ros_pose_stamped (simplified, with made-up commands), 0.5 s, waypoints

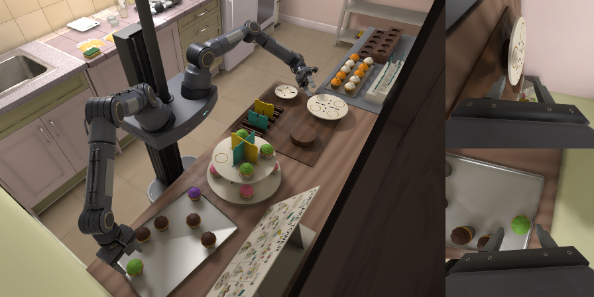R 439 -655 92, 17 2 -99, 13 -99 0, 69. L 537 507 76, 73 -65 -21, 16 -14 98, 61. Base. Camera 920 -751 988, -42 53 -73, 81 58 -4
right_pose: {position: {x: 0.4387, y: -0.6554, z: 0.0918}, orientation: {x: -0.994, y: -0.065, z: -0.085, w: 0.004}}
right_gripper: {position: 0.0685}
left_pose: {position: {x: 0.5375, y: 0.5069, z: 0.0763}, orientation: {x: 0.709, y: 0.319, z: 0.259, w: 0.573}}
left_gripper: {position: 0.0612}
base: {forward: 0.0000, left: 0.0000, turn_left: 0.000}

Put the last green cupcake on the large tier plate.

right_pose: {position: {x: 0.4385, y: -0.6554, z: 0.0424}, orientation: {x: -0.994, y: -0.065, z: -0.084, w: 0.005}}
right_gripper: {position: 0.0655}
left_pose: {position: {x: 0.5376, y: 0.5067, z: 0.0764}, orientation: {x: 0.709, y: 0.320, z: 0.258, w: 0.573}}
